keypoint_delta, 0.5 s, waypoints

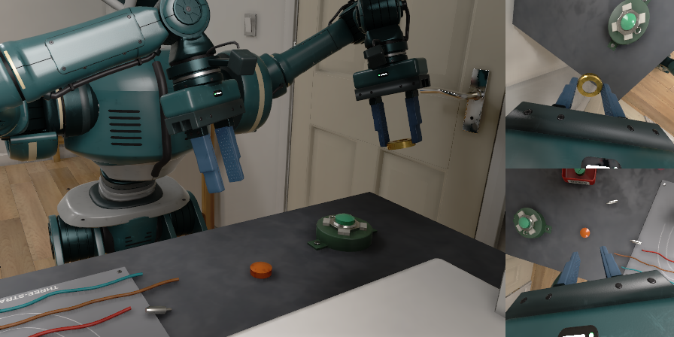R -31 203 558, 28 95 -16, -48 0 -87, 38. L 251 188 736, 22 95 -22, -73 31 60, 45. Base. Camera 336, 1 32 95, 100 -3 0

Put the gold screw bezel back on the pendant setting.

R501500499499501501498500501 L441541408454493542449529545 B500500500
